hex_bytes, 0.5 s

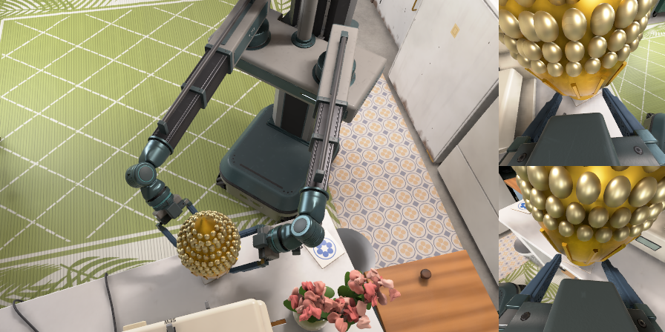R -132 1082 392, 57 64 -51, -66 -1 -75, 80. L -25 1082 353, -77 64 -3, -5 -1 100, 80. Camera 1170, 1 86 51, 100 -2 0

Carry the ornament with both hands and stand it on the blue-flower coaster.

86B7C786F80080080000086983686F800800800000
